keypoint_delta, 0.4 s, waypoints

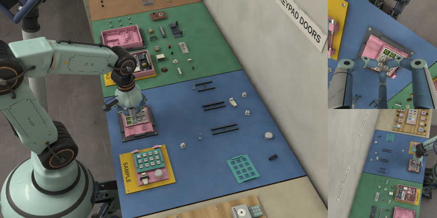R -163 885 775, 2 100 2, -21 -1 98, 22, tips 0 -19 133, 17 10 133, -16 10 132. Base. Camera 936, -5 74 67, 100 6 0

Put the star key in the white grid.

R565497462476501495521500502t500500500i500500500m500500500 B500501500
